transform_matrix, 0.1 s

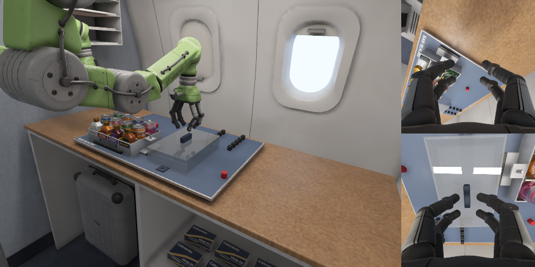R 504 -169 138, 0 0 -100, -5 100 0, 31, tips 18 -23 147, 18 24 147, -18 24 146, -18 -24 147. L 482 321 187, 10 -15 -98, 82 57 0, 49, tips 19 32 146, 18 -33 146, -18 -33 146, -18 33 146. Base. Camera -151 -629 435, 79 48 -38, 54 -84 5
right matrix: -0.999 -0.048 -0.002 0.504 -0.048 0.999 0.002 -0.169 0.002 0.002 -1.000 0.138; gripper: 0.031; thumb: 0.018 -0.023 0.147; index: 0.018 0.024 0.147; middle: -0.018 0.024 0.146; ring: -0.018 -0.024 0.147
left matrix: -0.562 0.820 0.104 0.482 0.807 0.572 -0.147 0.321 -0.180 0.002 -0.984 0.187; gripper: 0.049; thumb: 0.019 0.032 0.146; index: 0.018 -0.033 0.146; middle: -0.018 -0.033 0.146; ring: -0.018 0.033 0.146
base: 0.000 0.000 0.000

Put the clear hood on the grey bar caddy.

right matrix: -0.999 -0.048 -0.002 0.504 -0.048 0.999 0.002 -0.170 0.002 0.002 -1.000 0.126; gripper: 0.021; thumb: 0.018 -0.018 0.147; index: 0.018 0.019 0.147; middle: -0.018 0.020 0.146; ring: -0.018 -0.019 0.147
left thumb: 0.019 0.033 0.146
